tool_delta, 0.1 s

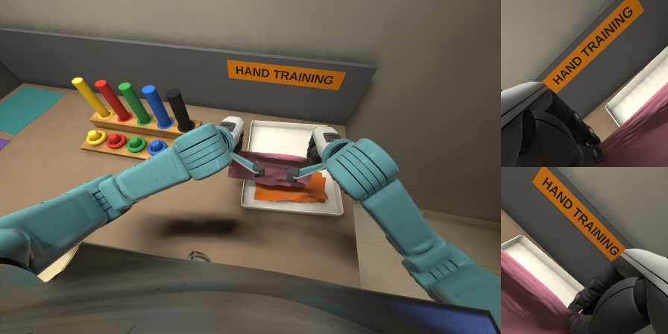R 158 398 287, 3 98 21, 14 -21 97, 0, tips 14 37 123, 21 49 125, 4 51 124. L -35 398 316, 3 98 22, -14 22 -97, 0, tips 15 -36 125, 21 -49 125, 5 -47 126. Base. Head 9 57. Camera 1412, 0 84 54, 100 0 0

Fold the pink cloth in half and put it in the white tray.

R490524506497501499500t502506498i499493497m500500500 L510477506503500499501t501488496i499506498m500504498 E499500
